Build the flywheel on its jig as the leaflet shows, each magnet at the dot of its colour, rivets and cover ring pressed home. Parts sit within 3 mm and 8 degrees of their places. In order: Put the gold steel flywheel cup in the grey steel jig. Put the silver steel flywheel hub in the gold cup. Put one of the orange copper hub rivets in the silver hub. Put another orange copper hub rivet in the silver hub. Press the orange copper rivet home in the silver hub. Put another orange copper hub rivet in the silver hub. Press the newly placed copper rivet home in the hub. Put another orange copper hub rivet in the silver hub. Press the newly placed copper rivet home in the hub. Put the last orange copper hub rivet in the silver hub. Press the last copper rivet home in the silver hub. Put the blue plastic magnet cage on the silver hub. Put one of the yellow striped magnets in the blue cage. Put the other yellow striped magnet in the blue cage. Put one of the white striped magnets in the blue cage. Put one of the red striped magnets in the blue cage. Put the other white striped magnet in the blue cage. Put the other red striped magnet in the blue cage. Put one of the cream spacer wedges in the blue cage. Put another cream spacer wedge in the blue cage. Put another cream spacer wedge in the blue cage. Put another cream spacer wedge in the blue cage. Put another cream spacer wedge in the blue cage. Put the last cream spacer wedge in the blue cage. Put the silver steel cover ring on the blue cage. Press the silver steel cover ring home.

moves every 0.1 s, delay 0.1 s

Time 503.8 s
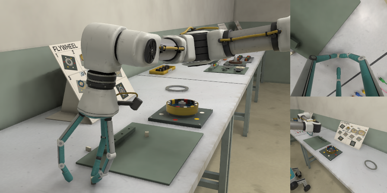C515 R471582401487599496478493403033t500488700i508505699m460524699e538519475

hold
Ri499499500
Rt500501500
hold
Ri499498500
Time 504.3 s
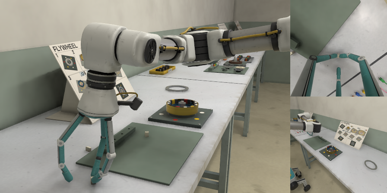C515 R471582401487599496478493403033t500488700i508505699m460524699e538519475

hold
hold
R501498499
R501496499t500501500
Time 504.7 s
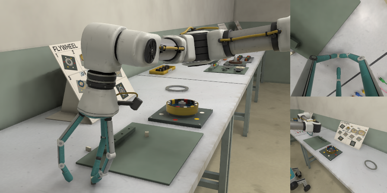C515 R471581401487599496478493403033t500488700i508504700m460524699e538519475

R500495499
R500494499e500494502
R500491499
R501488499
